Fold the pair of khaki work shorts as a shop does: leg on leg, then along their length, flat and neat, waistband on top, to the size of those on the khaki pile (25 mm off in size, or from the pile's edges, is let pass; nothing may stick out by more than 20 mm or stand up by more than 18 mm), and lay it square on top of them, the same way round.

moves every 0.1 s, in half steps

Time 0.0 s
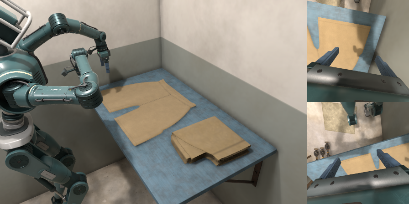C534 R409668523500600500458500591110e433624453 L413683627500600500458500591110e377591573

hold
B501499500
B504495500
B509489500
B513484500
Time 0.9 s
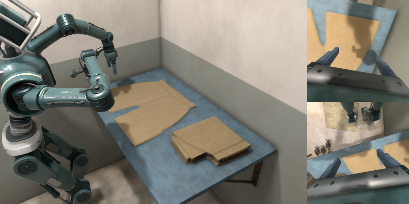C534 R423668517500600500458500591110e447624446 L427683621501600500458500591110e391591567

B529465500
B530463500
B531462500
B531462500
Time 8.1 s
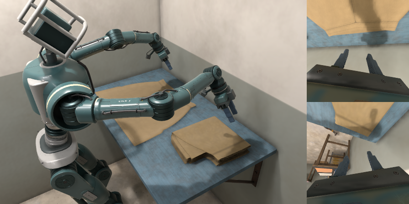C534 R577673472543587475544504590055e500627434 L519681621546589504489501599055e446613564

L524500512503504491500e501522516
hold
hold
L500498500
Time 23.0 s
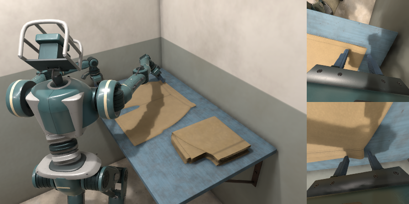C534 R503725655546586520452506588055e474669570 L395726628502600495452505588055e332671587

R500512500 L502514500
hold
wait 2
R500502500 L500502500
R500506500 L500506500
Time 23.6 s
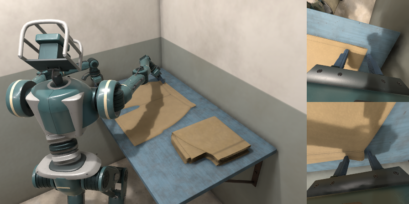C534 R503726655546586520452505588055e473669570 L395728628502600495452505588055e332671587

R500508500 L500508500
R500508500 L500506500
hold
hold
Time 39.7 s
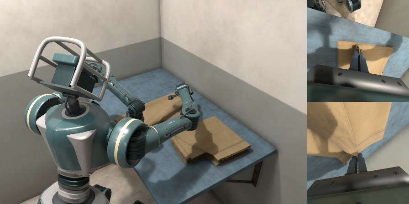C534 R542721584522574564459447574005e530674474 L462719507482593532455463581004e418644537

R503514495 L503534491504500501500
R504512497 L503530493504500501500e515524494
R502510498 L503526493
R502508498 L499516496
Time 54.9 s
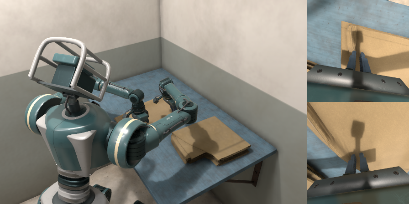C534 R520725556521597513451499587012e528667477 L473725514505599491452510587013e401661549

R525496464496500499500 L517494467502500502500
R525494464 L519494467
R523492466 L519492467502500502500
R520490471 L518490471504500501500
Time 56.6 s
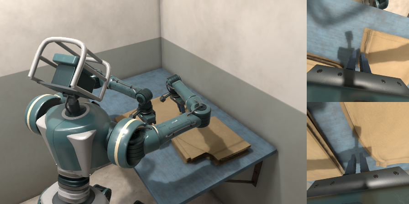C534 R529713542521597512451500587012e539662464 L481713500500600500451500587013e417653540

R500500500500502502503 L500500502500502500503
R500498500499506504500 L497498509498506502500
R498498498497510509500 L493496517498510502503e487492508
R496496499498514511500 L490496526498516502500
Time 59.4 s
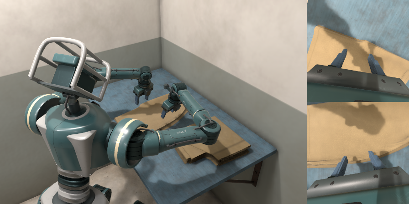C534 R507711536472590533575498566064e545671448 L472711570481596523576500565064e407653545

R470508493507526507500 L507510541505524503500
R472508492505524507500 L508510535505522503500
R477506494505520505504 L507510531505518503504
R481506495505518505500 L506510527505516503500
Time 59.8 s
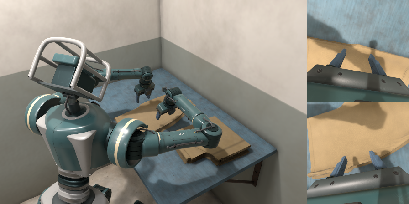C534 R501713535475588541585499553068e546673445 L473713577483595528585500553068e410654544

R481506495505514503500 L506508525504514501500
R487504496502508502500 L504504514502508502500
hold
hold
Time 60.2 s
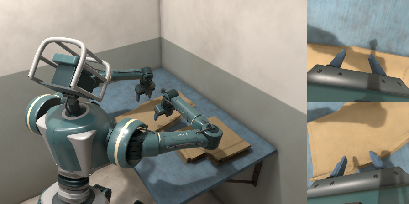C534 R499714534476587544587500549068e546674444 L474714579483594530587500549068e411655544

hold
R500506498 L500506502
R500512498 L502512502
R502518498 L502520500e502502498
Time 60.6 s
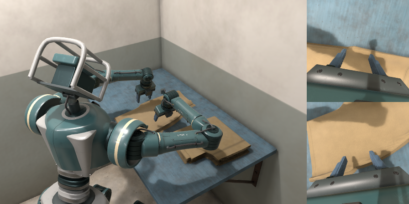C534 R499715534476587544587500549068e546674444 L474715580483594530587500549068e411656544

R502520498 L502522498
R501524496 L502524498
R499528496 L504528497
R500528498 L502528500
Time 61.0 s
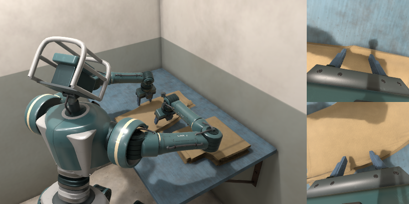C534 R500720533476587544587500549068e546676443 L475721579483594530587500549068e412658543

R500526498 L500528500
R500524498 L500526500
R502524500 L502524500
R500522500 L502518500
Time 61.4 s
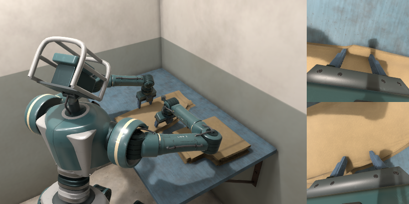C534 R500725533476587544587500549068e546678442 L475726579483594530587500549068e413661543

R500516500 L500516500
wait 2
L500504500
R500508500
R500508500500500500491 L500504500500502500491
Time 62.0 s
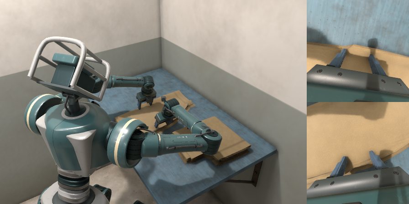C534 R500726533476586544587500549068e546679442 L475727579483594530587500549068e413662543

hold
R500506500 L498504502500500500496
L498504502500500500503
R502506500498500498495 L500504502500500500495
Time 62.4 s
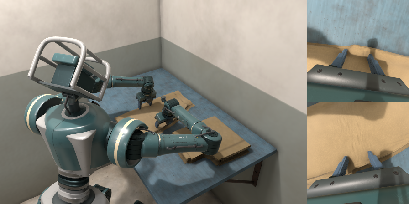C534 R499726533475586544587500549060e546679442 L475727579483594530587500548062e413662543

L500504502500500500490
L500504500
L500504500498500500503
R500506500500500500493 L500504500498500500497
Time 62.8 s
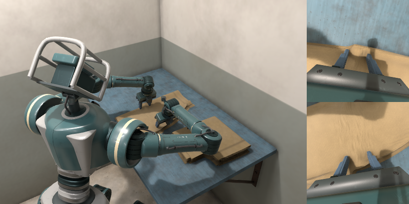C534 R500726533476586544587500549055e546679442 L475727579483594530587500549056e413662543

hold
hold
hold
R502506500498502500494 L498504500500500500492
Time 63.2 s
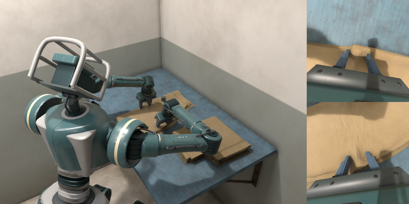C534 R499726533475586544587500549048e546679442 L475727579483594530587500549050e413662543

hold
L500504502
R500506498
hold
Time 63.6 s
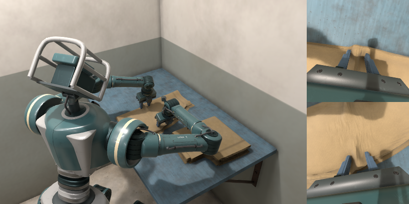C534 R500726533475586544588500548042e546679442 L475727579483594530587500549042e413662543

hold
R500506500498500498496 L500504500500500500496
hold
R500506500500500500497
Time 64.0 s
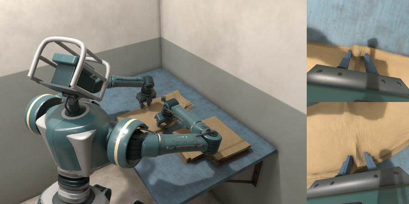C534 R499726533476587544588500548039e546679442 L475727579484594530587500549039e413662543

L498506502
hold
hold
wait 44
R502506500498500498496 L500506502500500500490
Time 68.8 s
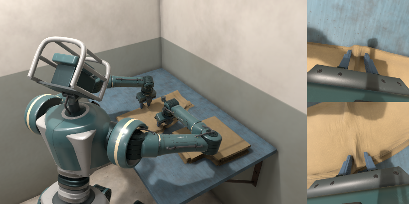C534 R499726533476586545588500548037e546679442 L475727579484594530587500549039e412662543

L500506502500500500490
R500506500498500500494 L500506500500500500496
L498506500500500502503
hold
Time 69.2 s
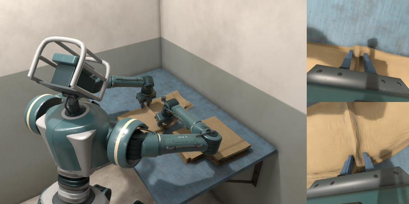C534 R500726533476586544588500548031e546679442 L475727579484594530587500549032e413662543

hold
R500506498500500500495 L500506500498502500494
hold
hold
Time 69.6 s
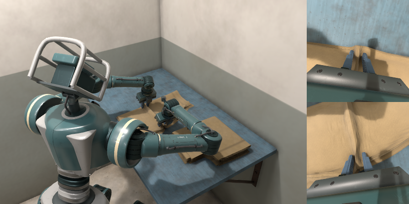C534 R499726533476586545588500548026e546679442 L475727579484594530588500548026e413662543

R502506500
R502506500498500498494 L498504500500500500490
L498506500500500500490
hold
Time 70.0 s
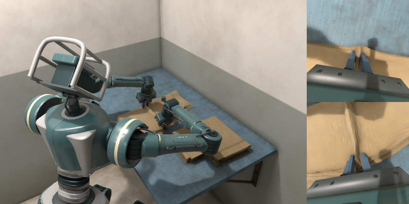C534 R500726533476586544588499548021e546679442 L475727579484594530588500548017e412662543

R500506498498500500492
L500506502500500500497
hold
hold
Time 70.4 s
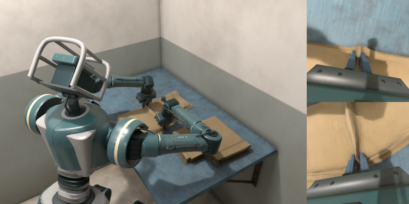C534 R500726533476586544588500548014e546679442 L475727579484594530588499548015e412662543

R500508500498500500486 L498506500498500500485
hold
L500508500
L500508500500500502500
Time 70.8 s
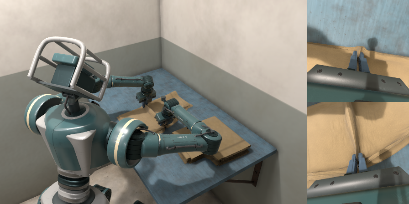C534 R500726533476586544588500548007e546679442 L475727579484594530588499548007e412662543

hold
hold
R502508498 L500506500
R502502498 L500500500
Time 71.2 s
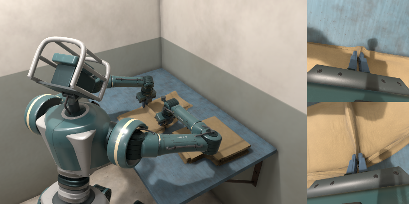C534 R500726533476586544587500548007e546679442 L475727579484594531587499549007e412662543

R500494500 L500492500
R500484500 L500484500
R500476498 L500476500
R500470500 L500470500
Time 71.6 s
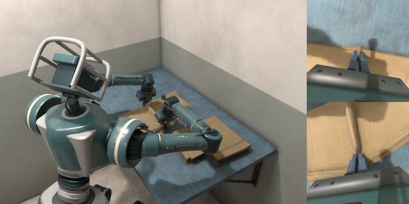C534 R500722533476587544587500548007e546678442 L475723579483594530588500548007e412660543

R500466500 L500466500
R500462500 L500462500
R500460500 L498462500e498474500
R500462500 L500460500
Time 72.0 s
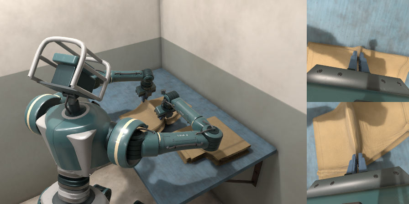C534 R500714533476587544587500548007e546675443 L475715579483594530588500548007e412656543

R500460502 L500460502
R500460502 L500460500
R500460500 L500462500
R500464500e504478499 L500464500
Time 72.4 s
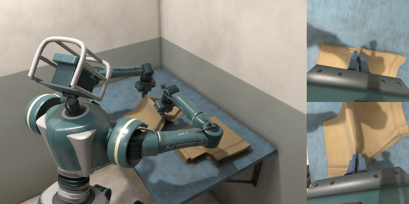C534 R499706533476587544587500549007e547672444 L475707579483594530587500548007e411652543

R500464500 L500464502
R502468500 L500468500
R500472500 L500472500
R500476500 L500476500
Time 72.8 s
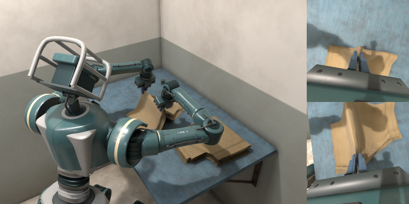C534 R500700533476587544587500549007e547668444 L475701579483594530587500548007e411649543

R500480500 L500482500
L500490500
R500496500
hold
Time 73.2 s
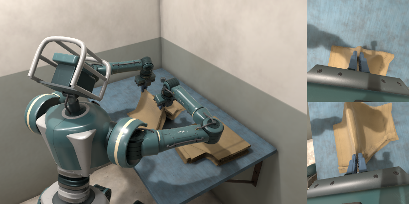C534 R500698533476587544587500549007e547667445 L475699579483594530587500548007e411648542

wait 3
R500498500 L500496500
R500490500e500488500 L500488500e500484500
R500474500e500474498 L500474500e500470498
R500460500e500462500 L500460498e500458500
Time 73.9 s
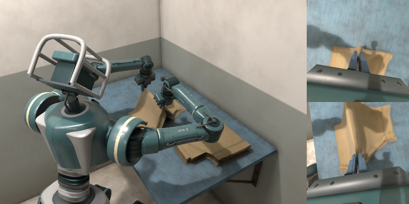C534 R500695533476587544587500549007e547664445 L475696579483594530587500548007e412644542

R500450498e500454500 L500450498e500454500
R500440500e500446500 L500440500e500446500
R500444500e500448500 L498444500e500448500
R500452500e500452500 L500452500e500452500
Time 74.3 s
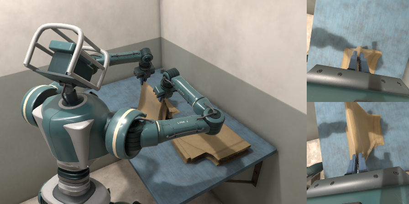C534 R500684533476587544587500549007e547654445 L475685579483594530587500548007e411634542

R500454500e500454498 L500454500e500454500
R500452500e500454498 L500452500e500454500
R500452500e500452498 L500452500e500452500
R500452500e500452498 L500454500e500452500
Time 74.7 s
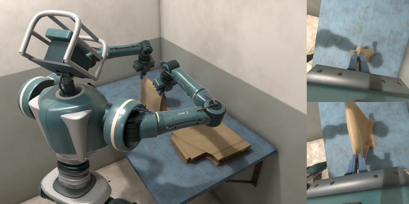C534 R500674533476587544587500549007e547644445 L475675579483594530587500548007e411624542

R500452500e500452498 L500452500e500452500
R502454498e500454498 L500454500e500454500
R500462498e501456496 L500462500e500456500
R500476500e502468498 L500476500e498468502
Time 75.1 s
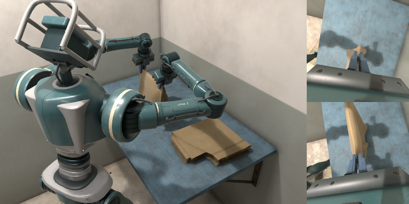C534 R500665533476587544587500549007e547635445 L475666579483594530587500548007e412615542

hold
R500498500
R500496500 L500496500
R500492500 L500492500
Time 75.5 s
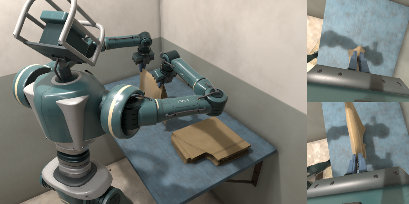C534 R500664533476587543587500549007e547633445 L475665579483594530587500548007e411613542

R500492498 L500490500
R500492498 L500490500
R500490500e500488498 L500490500e498488500
R500488500e500484498 L500490500e498484498
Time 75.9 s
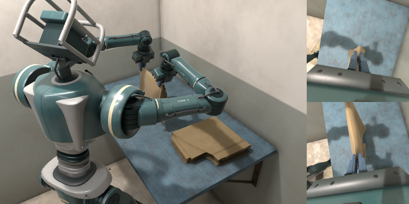C534 R500662533476587544587500549007e547632445 L475663579483594530588500548007e412612542

R500488500e500486500 L498490500
R500492498e500494500 L500490498
R500490500e500490500 L500488500
R500490500e500492500 L500490500
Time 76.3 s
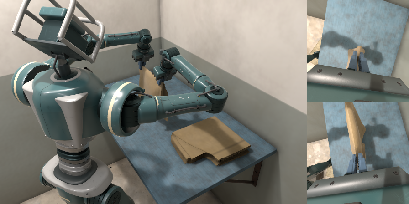C534 R500660533476587543587500549007e547629445 L475661579483594530587500548007e411609542

R500490500e500492500 L500490500
R500492500e502490498 L500492500
L500494500
R500494500 L500494500
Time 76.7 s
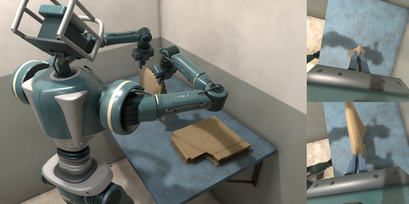C534 R500658533476587544587500549007e547628445 L475660579483594530587500548007e412608542

R500496498
hold
hold
hold
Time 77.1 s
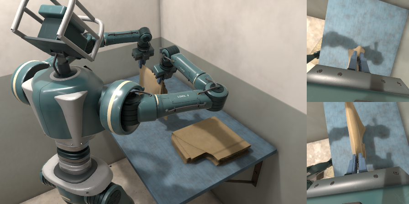C534 R499658533476587544587500549007e547627445 L475659579483594530587500548007e412608542

hold
hold
hold
hold
